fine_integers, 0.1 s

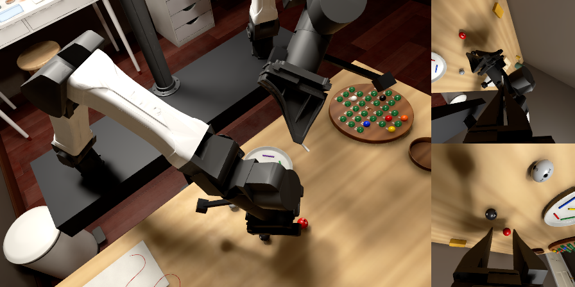R 467 -53 844, 34 40 -85, -63 77 10, 40. L 450 22 1047, 26 -79 -56, 63 -30 72, 3. Camera 629 -208 1429, -55 26 -79, 60 78 -17
46727,-5332,84424,-8583,24948,3738,4006,45044,2215,104749,19730,8922,-1218,292

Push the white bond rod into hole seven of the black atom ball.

45697,-7617,85101,-5975,26948,2609,4006,45032,2216,104746,19725,8930,-1222,0
